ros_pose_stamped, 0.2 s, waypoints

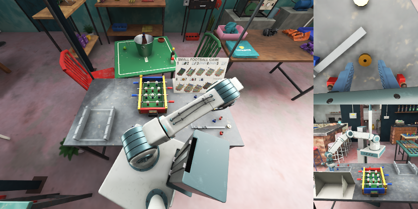R -290 -560 48, 0 0 -100, -98 21 0, 44. Base. Head -67 56. Camera -49 86 812, 22 -52 -83, -92 -39 0
pose: {position: {x: -0.2900, y: -0.5601, z: 0.0478}, orientation: {x: -0.629, y: 0.778, z: -0.001, w: 0.000}}
gripper: {position: 0.0443}
base: {forward: 0.0000, left: 0.0000, turn_left: 0.000}
head: {pan: -1.174, tilt: 0.979}

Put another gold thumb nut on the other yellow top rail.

pose: {position: {x: -0.2886, y: -0.5619, z: 0.0187}, orientation: {x: -0.629, y: 0.778, z: -0.001, w: 0.000}}
head: {pan: -1.173, tilt: 0.978}
